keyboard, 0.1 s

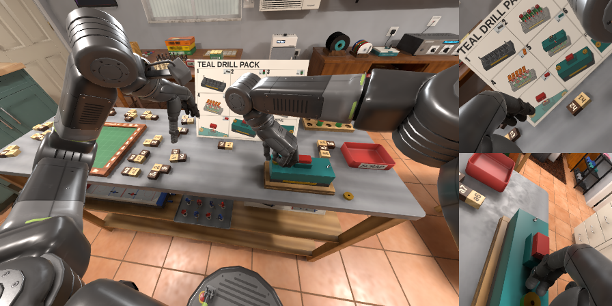R 130 358 302, 0 100 0, 91 0 -41, 32, tips 15 23 124, 24 70 125, 6 70 125, -10 40 66, -21 39 59. L -129 248 341, 0 100 -1, -31 -1 -95, 96, tips 15 12 123, 21 -106 124, 4 -106 125, -13 -107 122, -28 -104 102. Base. Head 18 40. Camera 415, -3 73 68, 100 4 0

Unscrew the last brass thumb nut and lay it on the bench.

R> r1 e1 x1 L> s1
